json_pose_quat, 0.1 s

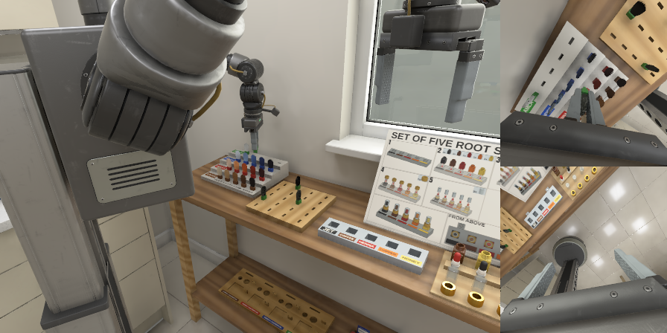R 430 -324 472, 0 0 -100, 0 -100 0, 110. L 491 423 154, 0 0 -100, -62 -79 0, 11. Base. Camera 54 -639 584, 33 85 -41, 92 -38 -6
{"right": {"position": [0.430, -0.324, 0.472], "rotation": [0.000, -1.000, 0.000, 0.000], "gripper": 0.110}, "left": {"position": [0.491, 0.423, 0.154], "rotation": [0.001, 0.945, -0.326, 0.001], "gripper": 0.011}, "base": [0.000, 0.000, 0.000]}

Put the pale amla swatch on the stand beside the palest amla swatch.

{"right": {"position": [0.430, -0.324, 0.471]}, "left": {"position": [0.509, 0.474, 0.160], "rotation": [0.002, 0.902, -0.432, 0.000], "gripper": 0.000}}
